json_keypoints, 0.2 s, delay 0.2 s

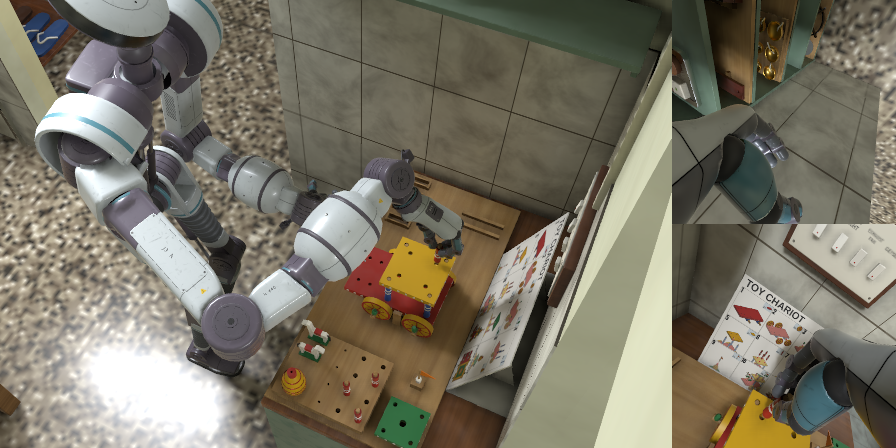R 742 -50 1108, 3 -1 -100, 99 -14 3, 5, tips 22 46 153, 34 70 155, 9 72 154. L 332 275 712, -44 83 -34, -71 -9 70, 56, tips 22 -19 153, 30 -96 155, 6 -96 154. Base. Camera 834 -949 2585, -19 50 -84, 95 31 -3
{"right": {"points": [737.9, -49.3, 1228.3, 729.4, -48.4, 1107.9, 754.2, -52.0, 1108.7], "thumb": [21.8, 45.5, 152.9], "index": [33.8, 69.6, 154.5], "middle": [9.3, 72.5, 154.3]}, "left": {"points": [384.7, 175.6, 752.7, 304.8, 271.9, 738.1, 359.2, 278.7, 685.0], "thumb": [21.5, -19.3, 153.4], "index": [29.6, -95.7, 154.9], "middle": [6.2, -96.3, 154.5]}, "base": [0.0, 0.0, 0.000]}

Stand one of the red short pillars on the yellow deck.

{"right": {"points": [737.2, -48.6, 1220.6, 731.1, -48.2, 1100.4, 750.9, -51.0, 1101.0], "thumb": [23.2, 59.4, 148.5], "index": [32.0, 62.7, 152.3], "middle": [8.9, 65.4, 151.3]}, "left": {"points": [384.7, 175.8, 752.6, 304.9, 272.0, 738.0, 359.2, 278.8, 684.9], "thumb": [21.6, -19.5, 153.4], "index": [29.6, -95.8, 154.8], "middle": [6.2, -96.4, 154.5]}}
